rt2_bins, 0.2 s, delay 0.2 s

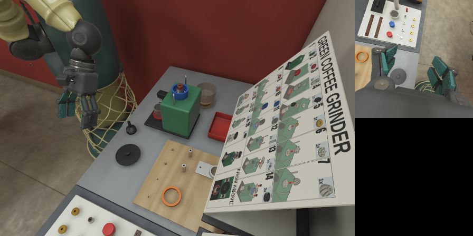R 650 -142 1077, 28 -49 -83, -88 -48 -1, 84. Camera 1130 -85 1491, -56 35 -75, 55 84 -2

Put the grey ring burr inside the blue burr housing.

0 156 144 119 126 124 152 93
